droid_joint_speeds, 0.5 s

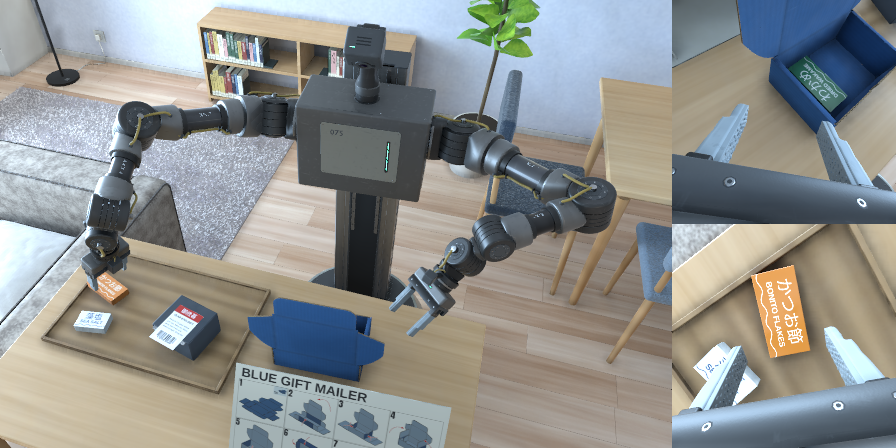R joints 114 47 -142 73 -75 13 45, 520 -592 92, -12 -26 -96, -91 41 0, 79. L joints 101 57 -109 127 -34 -14 -78, 522 191 144, 46 -56 -70, -77 -63 0, 70. Torso joints 651. Base. Camera 1356 199 1227, -71 -15 -69, -22 98 1

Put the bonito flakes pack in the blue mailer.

[-0.33, 0.14, 0.25, -0.14, 0.13, -0.10, -0.13, 0.28, 0.00, 0.00, 0.00, 0.00, 0.00, 0.00, -0.01, 0.36, 0.001, 0.000, 0.000, 0.000]
